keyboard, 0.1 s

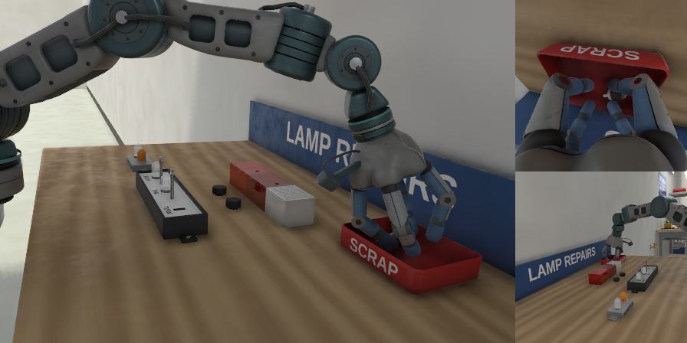R 233 244 578, 42 91 -4, 28 -8 96, 40, tips 0 -30 157, 29 0 157, 0 30 157, -30 0 157. Base. Camera 1130, 1 27 96, 100 -5 0

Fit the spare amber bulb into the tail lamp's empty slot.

> r10 x1 thumb 0 1 0
